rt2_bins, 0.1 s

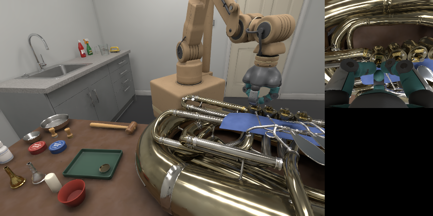R 501 -104 246, 0 0 -100, 96 -29 0, 11, tips 0 -17 109, 13 8 112, -13 8 112. Camera 752 -616 511, -76 43 -49, 53 85 -8

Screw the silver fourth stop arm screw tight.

0 128 128 129 128 128 170 233 128 128 128 128 128 128 128 128 128
